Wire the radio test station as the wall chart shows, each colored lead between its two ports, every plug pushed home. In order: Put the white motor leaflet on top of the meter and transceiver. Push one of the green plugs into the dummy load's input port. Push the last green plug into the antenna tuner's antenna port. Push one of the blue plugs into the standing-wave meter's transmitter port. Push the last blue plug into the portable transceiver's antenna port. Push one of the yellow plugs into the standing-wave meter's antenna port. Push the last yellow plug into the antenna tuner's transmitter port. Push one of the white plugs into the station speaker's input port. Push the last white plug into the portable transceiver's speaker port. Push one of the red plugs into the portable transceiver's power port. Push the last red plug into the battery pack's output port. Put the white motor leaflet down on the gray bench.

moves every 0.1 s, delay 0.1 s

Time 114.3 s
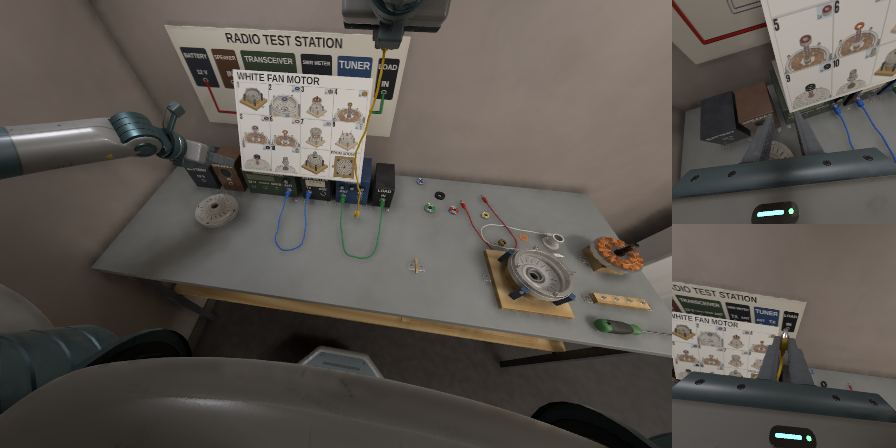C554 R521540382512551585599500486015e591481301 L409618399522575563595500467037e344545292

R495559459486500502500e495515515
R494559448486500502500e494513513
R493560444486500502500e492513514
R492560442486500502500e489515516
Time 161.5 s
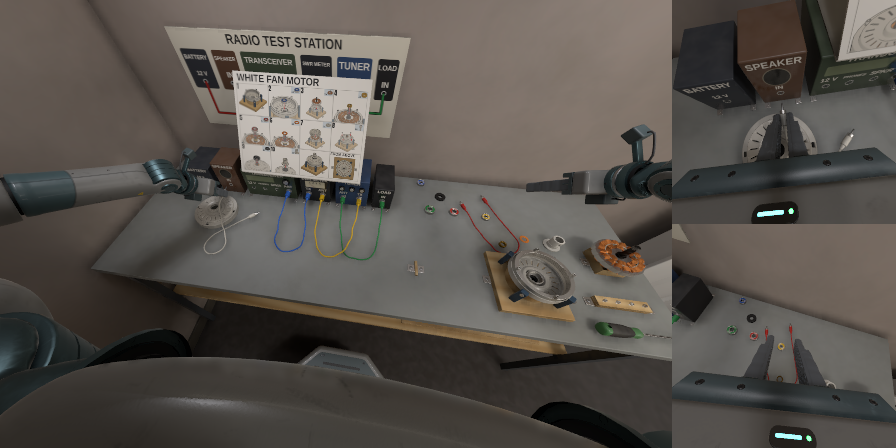C554 R637611361498575566600500502037e664545237 L393653397509582556599500485011e345560295

L501504510487500502500e516494529
L502505513485500502500
L502504513487500502500
L503502512
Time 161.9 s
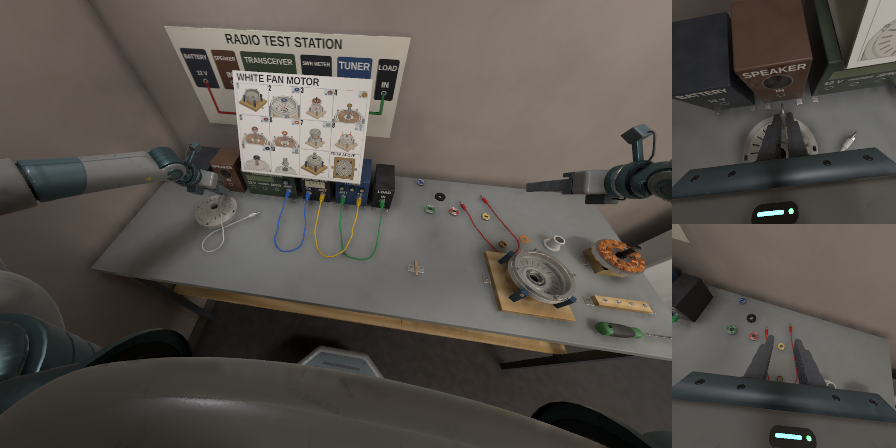C554 R637610361498575566600500502037e664545237 L393655401507589544599500485011e350559304

L502500510496500501500
L502499510
L501498509
L501499509
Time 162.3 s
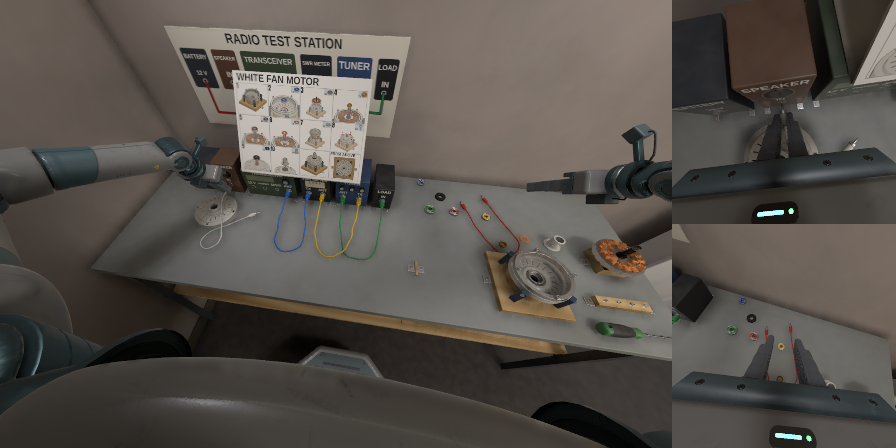C554 R637610361498575566600500502037e664545237 L394655404506591541599500485011e353559308

L501499506
hold
hold
hold
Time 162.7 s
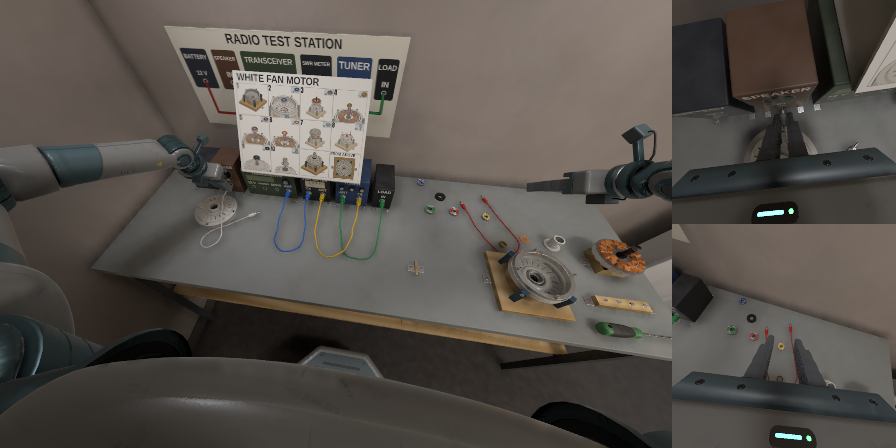C554 R637610361498575566600500502037e664545237 L394655406506591540599500485011e353559309

hold
L500499504
L501499506
L501499509
L501499510
L502499512
